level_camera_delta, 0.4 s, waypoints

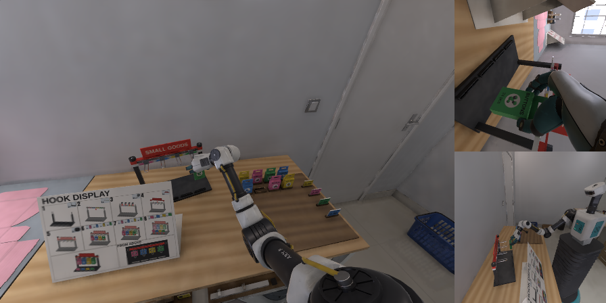R -140 494 588, -32 66 68, -91 -1 -42, 51, tips 16 13 124, 24 79 125, 6 80 125, -10 43 56, -22 41 51. Base. Head -31 33. Camera 672, 1 56 83, 100 -1 0

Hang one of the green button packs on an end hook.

R484499515501500500485t501512499i499494500m500495499r500500500l500500500 B500500500
